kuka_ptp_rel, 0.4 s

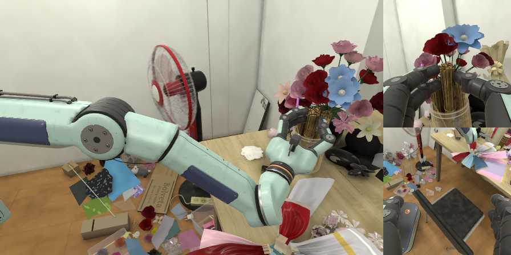R joints 3 24 1 115 25 56 -50, 528 -74 1031, 3 75 -66, 100 2 7, 152, tips 0 -92 177, 15 90 178, -15 90 178. L joints 29 79 -8 40 76 -93 67, 704 824 963, 8 97 24, 99 -6 -9, 21, tips 0 22 176, 15 -21 178, -15 -20 178. Torso joints 511. Camera 786 193 1346, -50 66 -56, 83 56 -8

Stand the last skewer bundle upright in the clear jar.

L: PTP_REL {A1 0.78, A2 -3.96, A3 -0.62, A4 8.05, A5 -3.60, A6 5.18, A7 3.05}
L: GRIP(6.0)
